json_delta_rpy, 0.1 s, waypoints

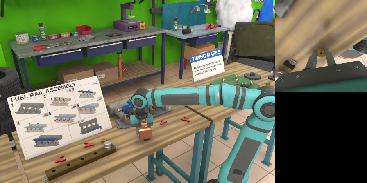R 418 224 40, 0 0 -100, -53 -84 0, 28. Base. Camera -399 882 816, 71 -55 -44, -62 -78 -2

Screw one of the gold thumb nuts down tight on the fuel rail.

{"arm": {"position": {"x": 97.0, "y": -38.5, "z": 90.0}, "rotation": {"roll": 0.2, "pitch": -0.2, "yaw": 15.7}, "grip": 0.00}, "base": {"forward": 0.0, "left": -0.1, "turn_left": 0.0}}
